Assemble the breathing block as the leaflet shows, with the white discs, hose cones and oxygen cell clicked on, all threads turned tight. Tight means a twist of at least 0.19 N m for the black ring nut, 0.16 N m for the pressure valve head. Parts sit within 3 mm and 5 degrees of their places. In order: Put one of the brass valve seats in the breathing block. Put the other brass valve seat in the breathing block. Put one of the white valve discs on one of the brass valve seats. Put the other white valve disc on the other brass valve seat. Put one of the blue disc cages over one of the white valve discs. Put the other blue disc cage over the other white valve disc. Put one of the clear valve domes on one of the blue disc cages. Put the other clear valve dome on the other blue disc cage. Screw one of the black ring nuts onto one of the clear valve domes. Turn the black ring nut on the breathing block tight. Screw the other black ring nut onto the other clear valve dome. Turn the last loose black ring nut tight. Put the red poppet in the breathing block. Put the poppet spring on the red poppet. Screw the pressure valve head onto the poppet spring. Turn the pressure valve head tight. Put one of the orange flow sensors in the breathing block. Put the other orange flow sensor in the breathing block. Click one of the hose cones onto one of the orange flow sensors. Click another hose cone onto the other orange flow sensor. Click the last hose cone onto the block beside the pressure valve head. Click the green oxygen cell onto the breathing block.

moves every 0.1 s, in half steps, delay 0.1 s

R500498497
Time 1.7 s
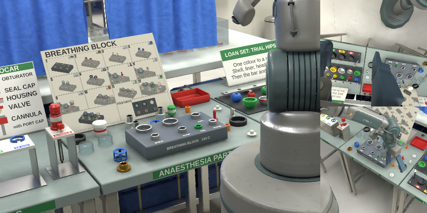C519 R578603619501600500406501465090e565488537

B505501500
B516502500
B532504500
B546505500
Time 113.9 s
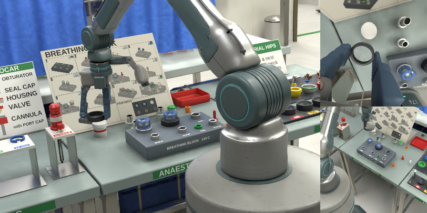C519 R442649640499600501600501494057e493527581

R617468469
R617480469
R607496472
R589508476
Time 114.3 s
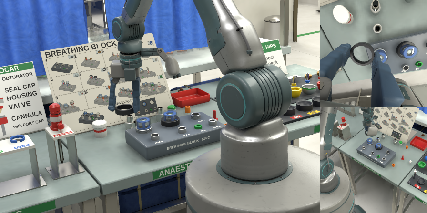C519 R469643633499600501600501494057e508514574

R562512483
R534510490
R515504496
hold
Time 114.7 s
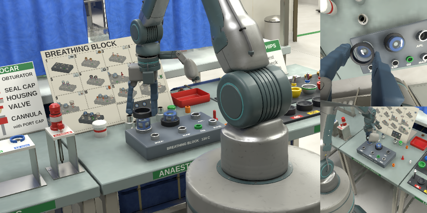C519 R480645630499600500600501494057e514511572

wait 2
R500498497
R500502497
R500504497
R500508497
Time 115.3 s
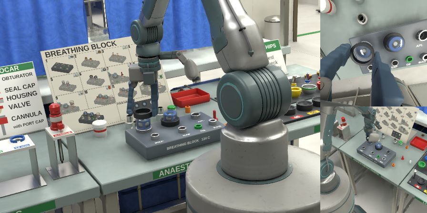C519 R480645630500600500600500494057e514511573

R501508498
R501510498
R501510498500502500500
R501510498
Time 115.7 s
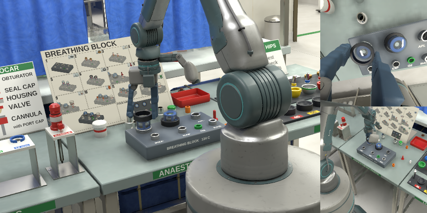C519 R480648630500600500600500494057e513512574

R501508498500500500500
R503508500
R501508498
R501510498
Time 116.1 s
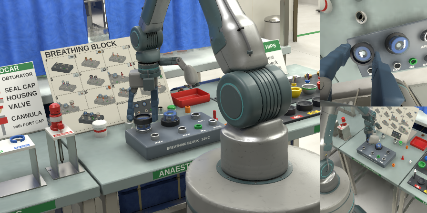C519 R480650630500600500600500494057e512513575

R501510498
R501510498
R501508498
R501508498
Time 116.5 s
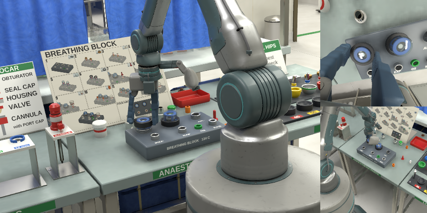C519 R480653630500600500600500494057e511514577

R501508498
R501510498
R501508498
hold
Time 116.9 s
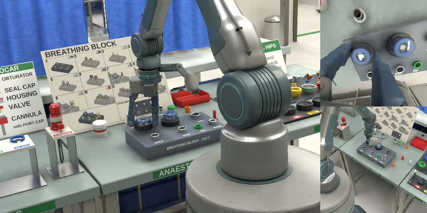C519 R480655630500600500600500494057e510516578

R501498498
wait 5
R503500492500528500500
R501504486500560500500
R495504479501590498500
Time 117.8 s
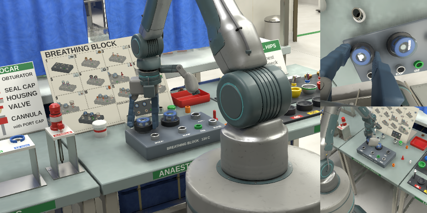C519 R480655629500600500599500487057e510515578

R490504476498606499500
R484504478498616499500
R481504481497618500500
R478504486497618500500
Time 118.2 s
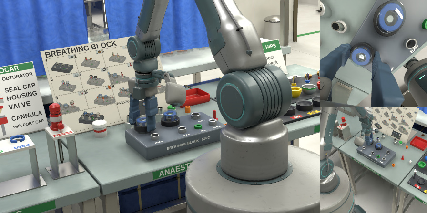C519 R477655625500600502566501425057e509515575

R476504492497618500500
R474504498499618502500
R475504504499618502500
R477504511499618502500
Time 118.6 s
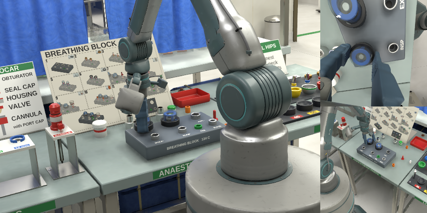C519 R471655623501600501487501401057e506516575

R478504516500618503500
R483504520500618503500
R488504523500618503500
R494504528502618501500
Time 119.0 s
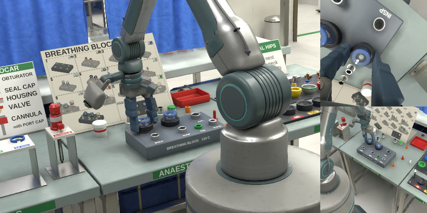C519 R467656627501600500417501444057e503518577

R499504529502618501500
R506504529502618501500
R512504528503618500500
R517504525503618500500
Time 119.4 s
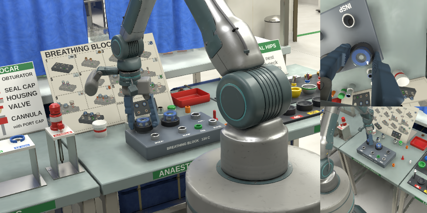C519 R466656632500600499403500526057e503520580

R522504521503618500500
R527504517501618498500
R529504511501618498500
R531502505502618497500
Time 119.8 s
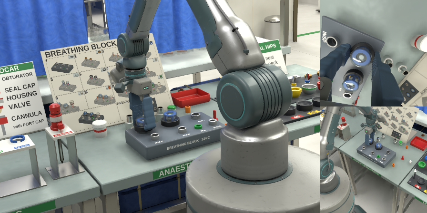C519 R469656637499600499455500590057e505521582

R532502501501618496500
R530502492500618497500
R528502488500612497500
R520502490500584497500
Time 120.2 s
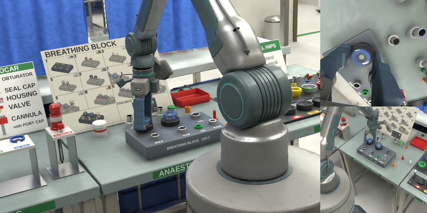C519 R475656637499600500538500593058e508519582

R513502492500552497511
R508502496500526497500
hold
hold
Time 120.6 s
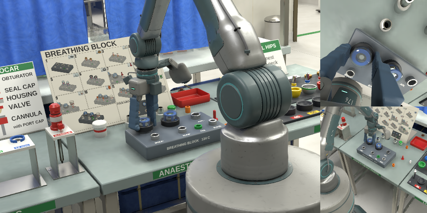C519 R478656635499600500573500568058e509518581

hold
hold
hold
hold
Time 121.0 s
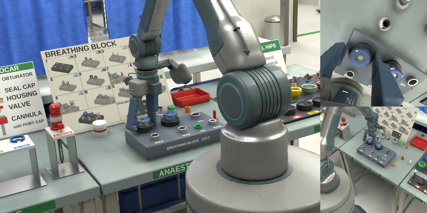C519 R478656636500600500574500567069e509519581

R496500505500472500500
R493500510499440502500
R483500513499412502500
R477498511500394503500
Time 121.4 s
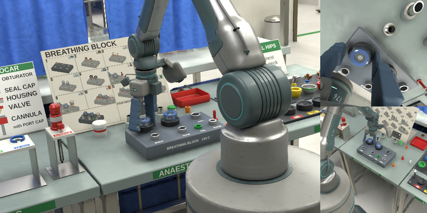C519 R477657637500600500559500581069e508519582

R472498504502386501500
R468496499502384501500
R469496492502384501500
R471498486500384503500
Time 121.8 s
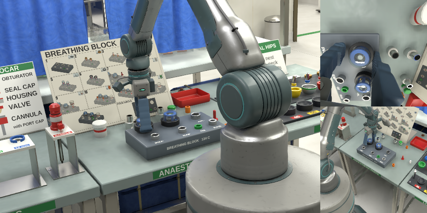C519 R471657638501600500473500596069e505521583

R478498479499384502500
R482498474499384502500
R487498471500384503500
R492498467500384503500
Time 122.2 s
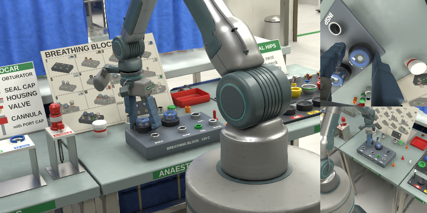C519 R466657634501600500410501543069e503521581

R499496467499384502500
R506496467499384502500
R512498469499384502500
R518498471500384500500
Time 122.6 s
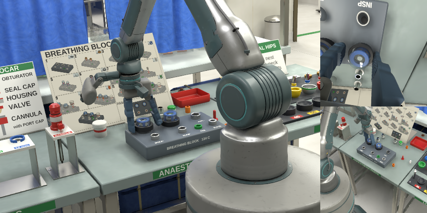C519 R465657627500600500408500461069e502519578

R525498476500384500500
R530498480499384502500
R532498486499384502500
R535498493500384500500
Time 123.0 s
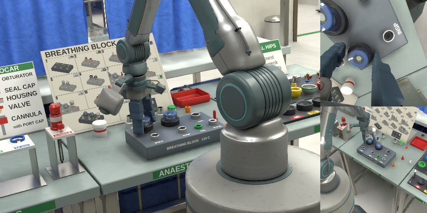C519 R470657623499600500468500405069e505516575

R534498500500384500500
R530498507500390500500
R521498508500418500500
R511498508501448498486
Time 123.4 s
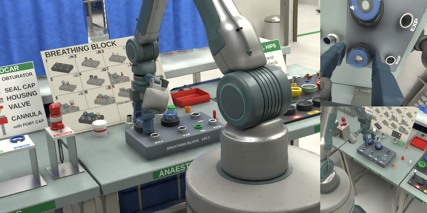C519 R476657623499600500546500411069e508515575

R504496505501476498500
hold
R503498500
hold
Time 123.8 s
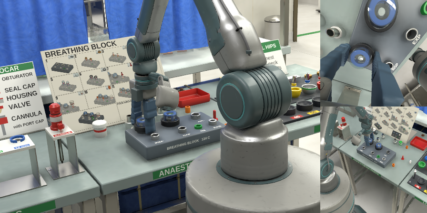C519 R477657625500600500559500419058e508515576

hold
R502498497500500500495
hold
R502498497500506500500
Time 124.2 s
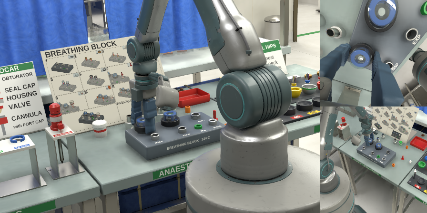C519 R477657625500600500559500420058e508515576

R497498493500528500500
R490498490500558500500
R483498490500588500500
R476498492500606500500
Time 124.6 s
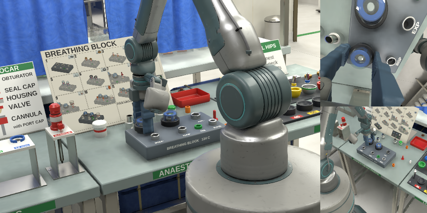C519 R475657624500600500535500406058e508515576

R474498498499616502500
R475498504499618502500
R477498511502616501500
R479498515502616501500
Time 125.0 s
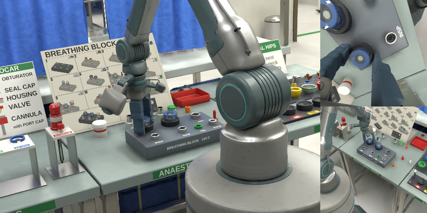C519 R469657624501600500455500411058e505517576

R485498521502616501500
R490498525502618501500
R496498526503618500500
R502498528501616498500
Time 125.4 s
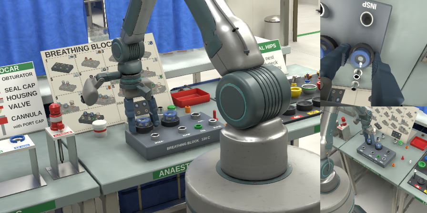C519 R466657628500600499403500475058e503519578

R509498529501616498500
R514498528501616498500
R521498525502616497500
R525498520501616496500
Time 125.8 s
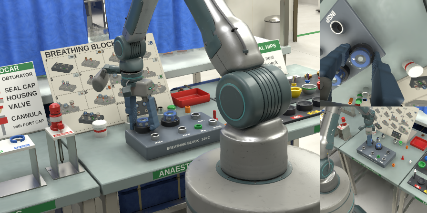C519 R466657634499600500417499556058e503521581

R531498515500616497500
R533498509498616496500
R535498503498616496500
R535498496498616496500
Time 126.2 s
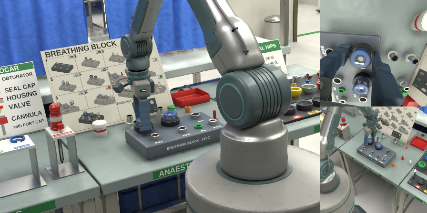C519 R471657638499600501487499599058e506521582

R534498490497616498500
R531498485497610498500
R523498485497582498500
R515498489496550499511
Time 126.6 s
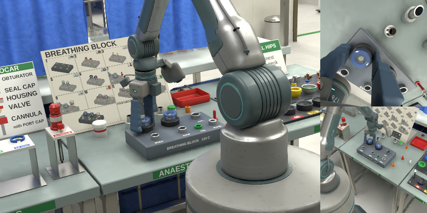C519 R477657636500600502563499578058e508519582

R510498493496522499500
hold
R505496496497500500500
hold
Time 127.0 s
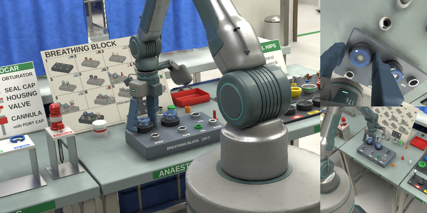C519 R478657635500600500574500567069e509519582

R501498498500500500500
hold
hold
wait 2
R496496505500472500500
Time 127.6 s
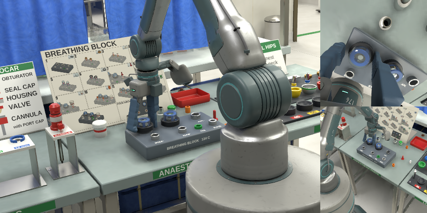C519 R479657635500600500574500567069e509519582

R491496513502440501500
R482498514502412501500
R475498511500394503500
R469498505499386502500
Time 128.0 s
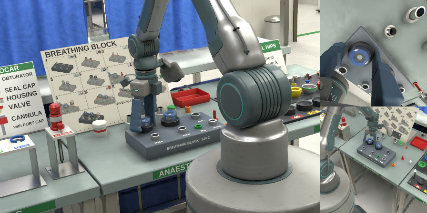C519 R476657637500600500544500590069e508520583

R468498499500384500500
R471498492502384501500
R472496484500384503500
R478496479500384503500
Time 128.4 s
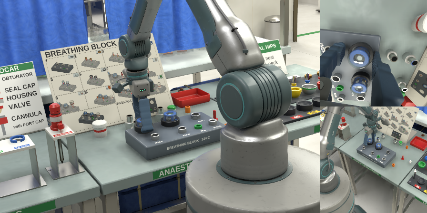C519 R470657638501600500463500593069e504522583

R480498476500384503500
R487498471499384502500
R491498469499384502500
R499496467499384502500
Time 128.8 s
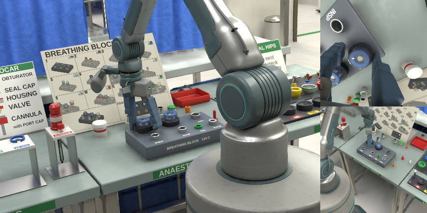C519 R465657633500600500406500534069e502521580

R506498467500384503500
R514498468499384502500
R518498471500384500500
R525498476500384500500
